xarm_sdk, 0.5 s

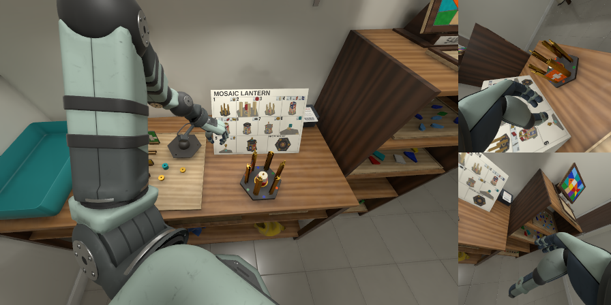R 404 -252 422, 1 0 -100, 100 0 1, 81, tips 13 -10 103, 18 89 104, 3 90 105, -11 90 102. L 444 311 198, 9 9 -99, -58 81 2, 19, tips 12 -23 105, 20 -55 105, 6 -55 105, -8 -34 55. Base. Head 33 53. Camera 116 41 684, 51 33 -80, 55 -84 0
right.set_servo_cartesian([404.3, -251.5, 421.9, 179.6, 0.0, 90.0])
right.set_gripper_position(850)
right.move_thumb(12.5, -10.3, 103.3)
right.move_index(17.8, 89.0, 104.3)
right.move_middle(3.3, 89.6, 105.3)
right.move_ring(-10.6, 89.9, 102.2)
left.set_servo_cartesian([443.9, 310.5, 197.7, 178.7, 7.4, -144.6])
left.set_gripper_position(203)
left.move_thumb(12.3, -23.4, 104.6)
left.move_index(19.5, -55.2, 105.0)
left.move_middle(5.6, -55.3, 105.0)
left.move_ring(-8.2, -33.8, 55.3)
base.move(0.0, 0.0, 0.0)
head.move(33.1, 52.7)

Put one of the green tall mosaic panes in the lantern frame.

right.set_servo_cartesian([403.8, -251.6, 422.0, 179.7, 0.0, 90.0])
left.set_servo_cartesian([425.5, 431.5, 181.2, 178.8, 6.8, -114.6])
left.set_gripper_position(206)
left.move_thumb(12.4, -23.1, 104.3)
left.move_index(19.5, -55.1, 105.0)
left.move_middle(5.3, -55.7, 104.7)
left.move_ring(-8.2, -33.8, 55.4)
base.move(0.1, 0.0, 0.0)
